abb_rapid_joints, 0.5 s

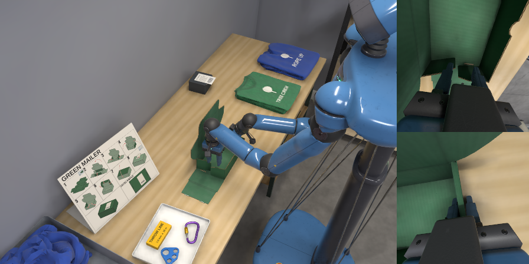R joints -19 4 88 -15 -67 20, 543 -114 811, 48 -9 -88, 0 -100 10, 18. L joints -14 21 79 1 -105 -76, 524 101 862, -10 0 -100, -100 0 10, 43. Torso joints 728. Base. Camera 37 1212 2230, 33 -64 -70, -88 -47 1
T_ROB_R: MoveAbsJ [-18.5,3.7,88.0,-14.6,-66.7,19.9], vmax, fine, tool0;
T_ROB_R: g_MoveTo 17.6;
T_ROB_L: MoveAbsJ [-13.8,20.9,78.7,1.3,-105.2,-75.9], vmax, fine, tool0;
T_ROB_L: g_MoveTo 42.9;
Set_torso [727.7];
Set_base [0.0,0.0,0.0];

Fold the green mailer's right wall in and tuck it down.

T_ROB_R: MoveAbsJ [-18.1,4.5,83.6,-15.2,-63.9,20.3], vmax, fine, tool0;
T_ROB_R: g_MoveTo 16.2;
T_ROB_L: MoveAbsJ [-13.7,21.8,76.1,1.5,-104.5,-75.9], vmax, fine, tool0;
T_ROB_L: g_MoveTo 43.0;
Set_torso [726.0];
